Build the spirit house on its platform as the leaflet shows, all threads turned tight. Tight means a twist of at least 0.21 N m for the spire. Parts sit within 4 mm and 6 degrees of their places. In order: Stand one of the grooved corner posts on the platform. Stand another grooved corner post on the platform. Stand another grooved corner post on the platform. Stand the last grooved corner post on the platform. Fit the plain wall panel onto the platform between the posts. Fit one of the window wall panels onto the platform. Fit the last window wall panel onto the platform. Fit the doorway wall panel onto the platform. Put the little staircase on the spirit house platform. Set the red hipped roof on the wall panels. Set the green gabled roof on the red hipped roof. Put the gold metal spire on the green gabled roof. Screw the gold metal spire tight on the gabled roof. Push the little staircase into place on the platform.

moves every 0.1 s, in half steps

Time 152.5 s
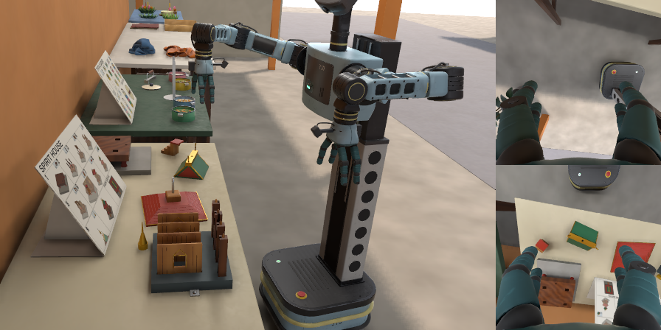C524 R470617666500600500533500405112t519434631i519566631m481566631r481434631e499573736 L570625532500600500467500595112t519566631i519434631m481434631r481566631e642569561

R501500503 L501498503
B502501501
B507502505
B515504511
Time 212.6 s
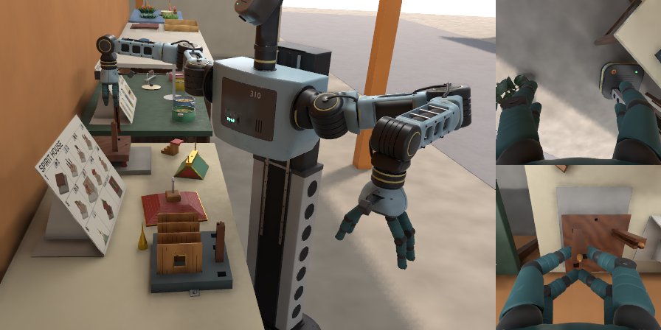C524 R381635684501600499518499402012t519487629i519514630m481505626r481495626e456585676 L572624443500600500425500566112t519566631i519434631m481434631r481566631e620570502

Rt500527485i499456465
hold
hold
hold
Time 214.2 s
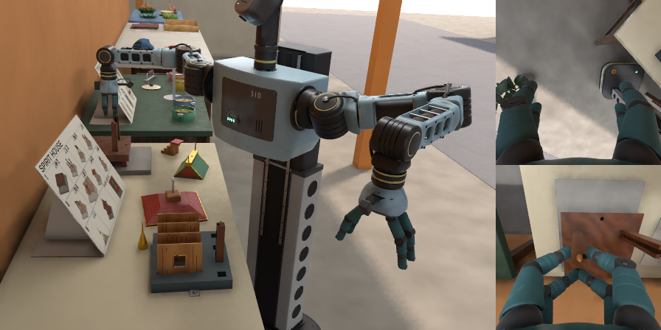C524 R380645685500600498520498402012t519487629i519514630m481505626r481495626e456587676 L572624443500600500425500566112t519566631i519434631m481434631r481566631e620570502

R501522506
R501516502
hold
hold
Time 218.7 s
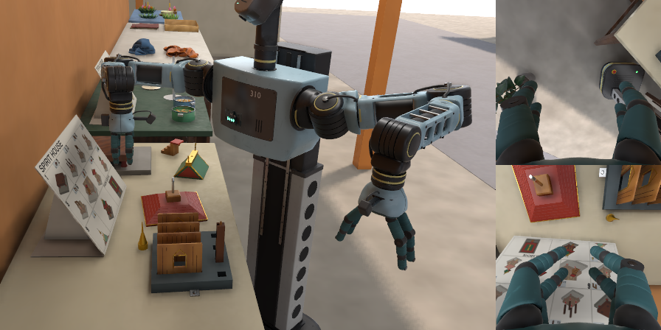C524 R426633551500600501517501401032t518476631i519524631m481524631r481476631e404590623 L572625442500600500425500566112t519566631i519434631m481434631r481566631e620570502

R614524361e492514319
R622526369e512518324
R630528377496500499500e531516329
R636530387
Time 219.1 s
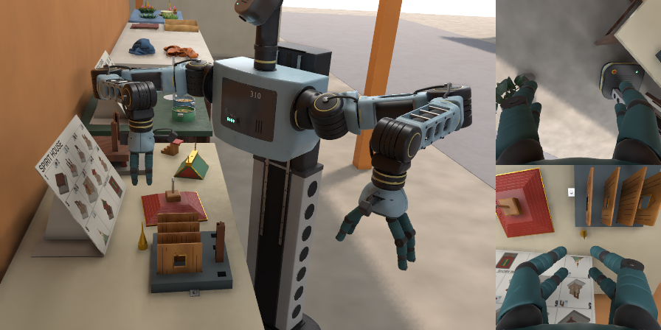C524 R444637529500600502516502401032t518476631i519524631m481524631r481476631e405593594 L572625442500600500425500566112t519566631i519434631m481434631r481566631e620570502

R644530397
R651532411496502499500
R657534423
R655534439
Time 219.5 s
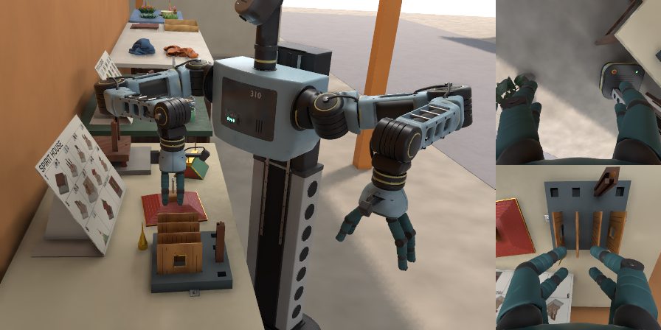C524 R467642514500600502516502401032t518476631i519524631m481524631r481476631e416595570 L572625442500600500425500566112t519566631i519434631m481434631r481566631e620569502

R643532452
R621530469e575510428
R591530483
R560524492
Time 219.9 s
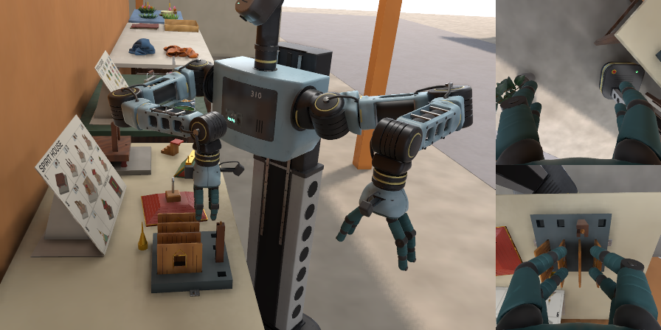C524 R487647507500600501515501401032t518476631i519524631m481524631r481476631e428598556 L572625442500600500425500566112t519566631i519434631m481434631r481566631e620569502

hold
hold
hold
R501500502
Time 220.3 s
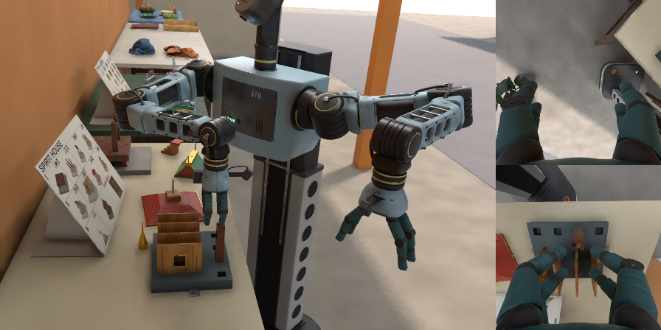C524 R491649507500600500515500401032t518476631i519524631m481524631r481476631e431598555 L572625442500600500425500566112t519566631i519434631m481434631r481566631e620570502

hold
hold
hold
R499500504
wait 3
R499518504
R499536504
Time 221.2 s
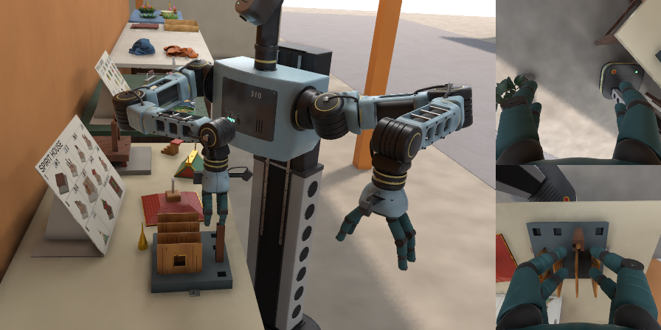C524 R491651507500600500515500401032t518476631i519524631m481524631r481476631e431599555 L572625442500600500425500566112t519566631i519434631m481434631r481566631e620570502

R499552504
R499552504500498502500t500506500i500494500m500494500r500506500
R499538504t500512500i500488500m500488500r500512500
Rt500512500i500488500m500488500r500512500
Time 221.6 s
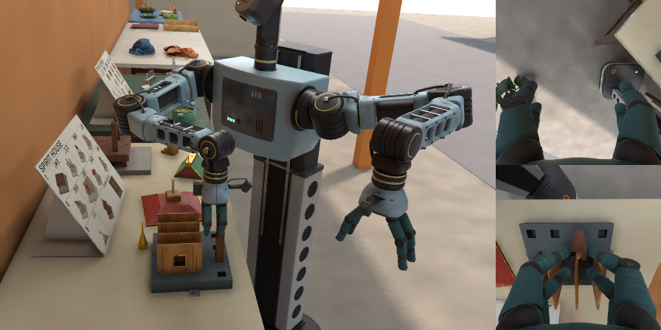C524 R490658507499600500516500401018t518484631i519518631m481517631r481483631e431602555 L572625442500600500425500566112t519566631i519434631m481434631r481566631e620570502

Rt500504499i500493498m500493498r500506498
Rt500513493i500478489m500480490r500520490
Rt500524486i500463476m500467478r500533478
R500498502t500529482i500458469m500464472r500536472
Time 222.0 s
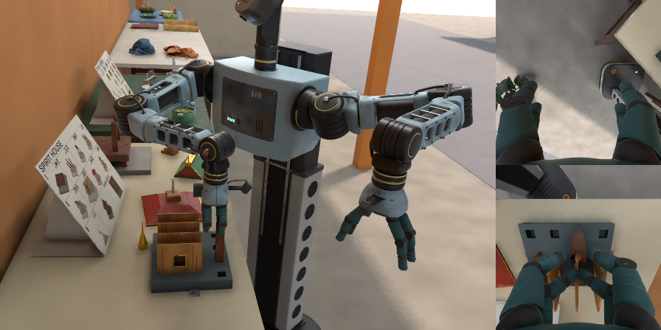C524 R490659507499600500516500401012t518486630i519515630m481505627r481495627e431602555 L572625442500600500425500566112t519566631i519434631m481434631r481566631e620570502

R501482502t500529482i500458468
R501462502t501530482i500457467m500468474r500532474
R501436502
R498418500500502500500
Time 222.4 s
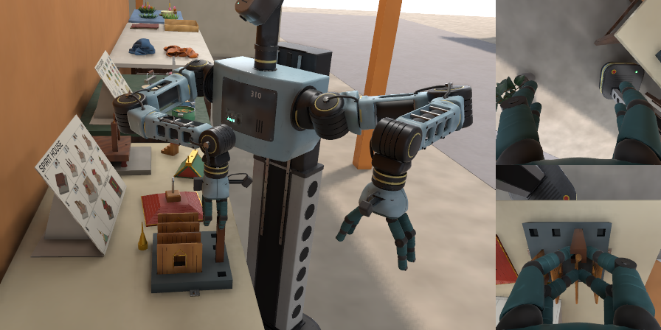C524 R491653507500600500516500401012t519487629i519515630m481505627r481495626e431601555 L572625442500600500425500566112t519566631i519434631m481434631r481566631e620570502

R491396487500508500500t500529482
R481380477500518500500e505442487
R461368472500528500500e495424495
R440366477500536500500e484408508
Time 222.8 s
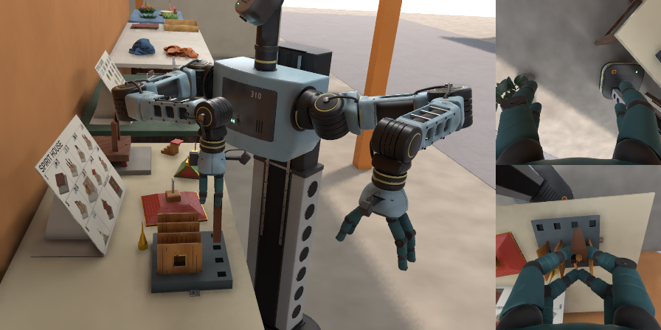C524 R487634503500600500506500400012t519487629i519515630m481505627r481495626e431592554 L572625442500600500425500566112t519566631i519434631m481434631r481566631e620570502

R415374504500544500500e458400537
R397388535500548500500e437408565
R386412571500552500500e420428592
R383430599500556500500e415442615
